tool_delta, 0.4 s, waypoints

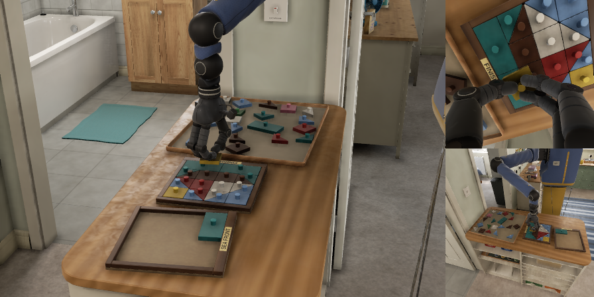R -45 713 1512, 0 100 0, -63 0 -78, 2, tips 0 -14 158, 15 10 160, -15 10 159. Base. Camera 777, -1 42 91, 100 2 0

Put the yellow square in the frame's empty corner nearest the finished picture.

R519659499500500500498t500501500i500498499m500500500 B500500500
